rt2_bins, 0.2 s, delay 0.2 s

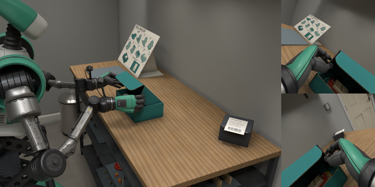R 574 -161 905, 85 46 -24, 51 -83 22, 2, tips 15 37 124, 21 56 126, 4 52 125, -13 49 121, -28 51 110. L 573 59 899, 86 -44 -25, -49 -84 -21, 5, tips 16 -35 125, 22 -57 127, 4 -51 125, -13 -49 121, -28 -49 109. Base. Camera 92 -1201 1452, 38 82 -42, 91 -41 1

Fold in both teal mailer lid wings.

0 128 128 128 128 128 128 255 128 128 128 129 126 127 128 128 128 128 128 128 128 128 128 114 136 137 136 133 121 199 127 134 128 128 121 127 128 121 128 128 119 128 127 120 128 128 128 128
